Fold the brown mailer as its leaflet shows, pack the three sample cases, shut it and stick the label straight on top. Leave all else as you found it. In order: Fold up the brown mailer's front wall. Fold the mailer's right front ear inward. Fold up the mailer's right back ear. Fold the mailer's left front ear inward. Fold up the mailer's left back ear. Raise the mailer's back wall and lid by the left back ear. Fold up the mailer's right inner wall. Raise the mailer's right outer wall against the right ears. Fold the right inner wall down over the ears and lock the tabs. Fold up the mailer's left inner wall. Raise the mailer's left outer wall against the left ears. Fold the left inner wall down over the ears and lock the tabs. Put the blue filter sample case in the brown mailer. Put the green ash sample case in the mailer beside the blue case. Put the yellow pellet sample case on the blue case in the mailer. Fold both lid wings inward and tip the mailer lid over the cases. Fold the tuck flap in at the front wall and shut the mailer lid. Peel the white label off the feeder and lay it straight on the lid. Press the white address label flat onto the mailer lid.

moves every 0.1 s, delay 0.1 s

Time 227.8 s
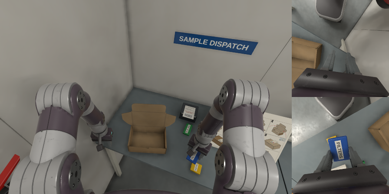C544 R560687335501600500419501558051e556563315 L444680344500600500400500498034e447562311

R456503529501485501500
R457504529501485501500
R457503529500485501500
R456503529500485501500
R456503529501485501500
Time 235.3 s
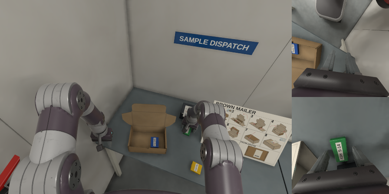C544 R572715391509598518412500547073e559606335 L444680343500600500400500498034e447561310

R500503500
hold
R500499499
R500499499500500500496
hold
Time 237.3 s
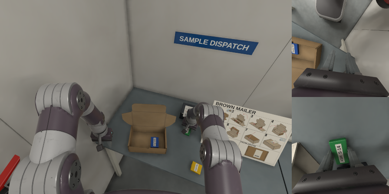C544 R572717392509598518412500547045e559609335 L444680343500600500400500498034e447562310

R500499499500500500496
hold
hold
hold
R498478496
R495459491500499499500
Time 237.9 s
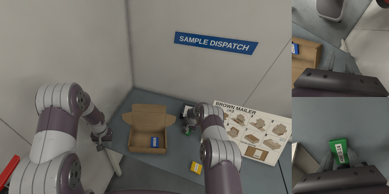C544 R572717391509598518412500547044e559609335 L444680343500600500400500498034e447561310

R487458478500497499500
R478469465499495499500
R473476459498494499500
R470480460498493499500e482465488 Le500501500
R466484466499493500500
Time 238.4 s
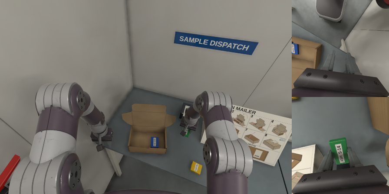C544 R563699377510598519408502540044e554586330 L444680343500600500400500498034e447562310

R463487473499493500500
R459491482499493500500
R455493490500494501500
R452495495500494501500
R451496499500493501500
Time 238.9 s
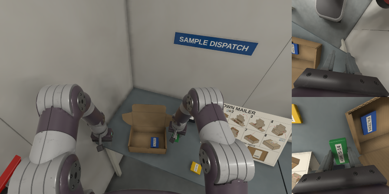C544 R544695368508598520404502529044e542577324 L444681343500600500400500498034e447563310

R450497500500493501500
R450497501500494501500
R450497501500494501500
R451497501500493501500
R451496501500493501500
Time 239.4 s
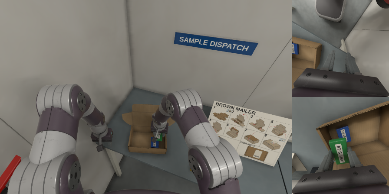C544 R515693368505598520401501517044e526577322 L444681343500600500400500498034e447563310

R451496501500494502500
R453497501500494501500
R459497500500494501500
R473497500501496501500
R488498499
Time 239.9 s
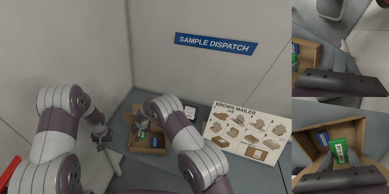C544 R491692369502598520400501506044e513581319 L444681343500600500400500498034e448563310

R497499499
hold
hold
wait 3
R502499499
hold
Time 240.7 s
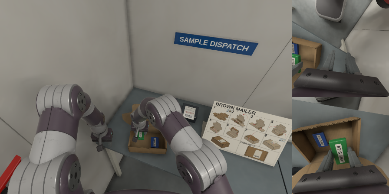C544 R490692369501598521400500506044e511581319 L444681343501600500400501498034e447563310

hold
hold
R501516500
R501533501500501500500
R501539501
R500535500
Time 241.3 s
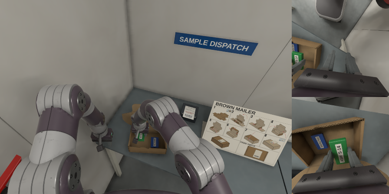C544 R490699370502598520400500506044e510587321 L444681343501600500400501498034e447563310

R501533499
R500531498
R501522499
R501512499501500500510
R501505499
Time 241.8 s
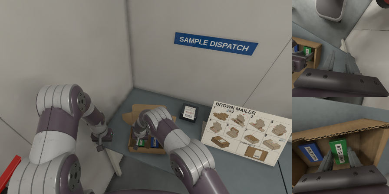C544 R490716370502598521400500507044e509602324 L444681343501600500400501498034e447562310

hold
hold
hold
hold
R500476499
R500453499
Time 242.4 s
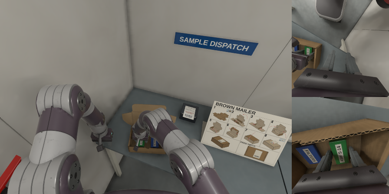C544 R490716370502598521400501507054e508603324 L444681343501600500400501498034e447562310

R501443496
R505447491499501500500
R518462484498503500500
R533478477497505501500
R543490472495506503500
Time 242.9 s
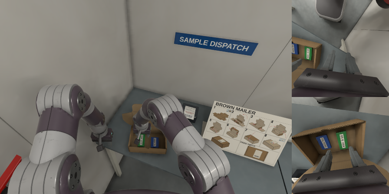C544 R495692365502598520400500509054e513581319 L444681343501600500400501498034e448563310

R547495470493507505530
R549497470494508505500
R550498470495508503500
R549501470496508501500
R549503470496508499500
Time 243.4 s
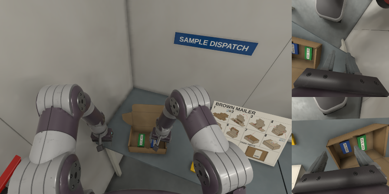C544 R519690351496599512403494523084e528570317 L444681343501600500400501498034e447563310

R549506471496508498500
R548509472496508498500
R548512472497508499500
R547513472497508499500
R547514472497508500500
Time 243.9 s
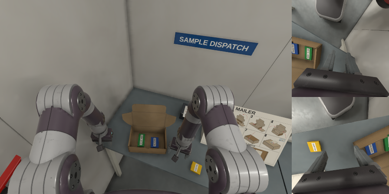C544 R544695336500600506407498537084e543569318 L444681343501600500400501498034e447563310

R546514473497508500500
R545514474497508500500
R540512477497507500500
R526507485498505500500
R511502493
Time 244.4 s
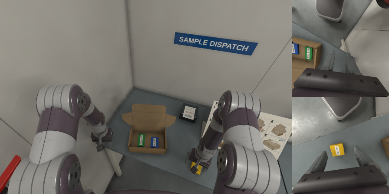C544 R566703323500600501413499549084e563575318 L444681343500600500400500498034e447563310

R503500498
R501499499
hold
hold
hold
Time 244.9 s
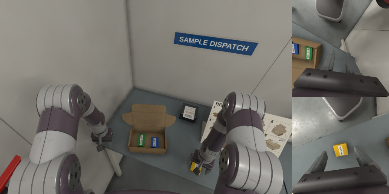C544 R568703322500600500413500550084e567576317 L444681343500600500400500498034e447563310

hold
hold
R499500500
hold
R499499499
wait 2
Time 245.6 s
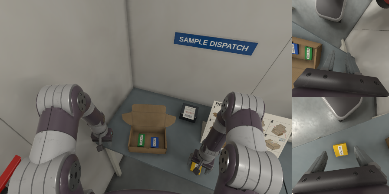C544 R568703323500600500413500550084e566576317 L444681343500600500400500498034e447563310

R504512505500498500500
R508524510500497500500
R508526510500497500500
R505521507
R502517502
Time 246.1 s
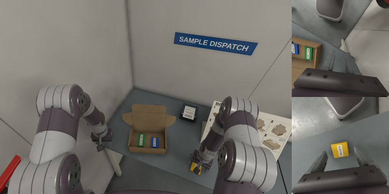C544 R570712326500600500411500547084e568584320 L444681343500600500400500498034e447563310

R500514499
R500510499
R500507500
hold
hold
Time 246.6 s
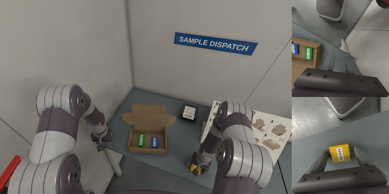C544 R571719327500600500412500547084e570591323 L444681343500600500400500498034e447563310

hold
R500499499500499500496
hold
hold
hold
hold
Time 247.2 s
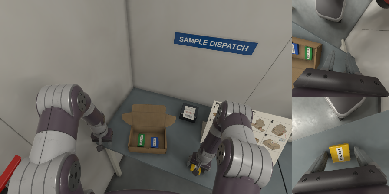C544 R571719327500600500411500546084e570592323 L444681343500600500400500498034e447563310

hold
R500499499500501500496
hold
R500499500500500500496
hold
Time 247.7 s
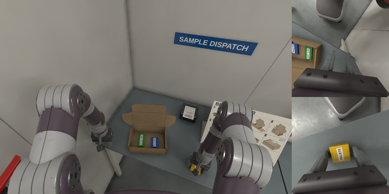C544 R571719327500600500412500547076e570592323 L444681343500600500400500498034e447563310

R499500499500500500496
hold
R500499499501500500496
hold
R500499499500500500496
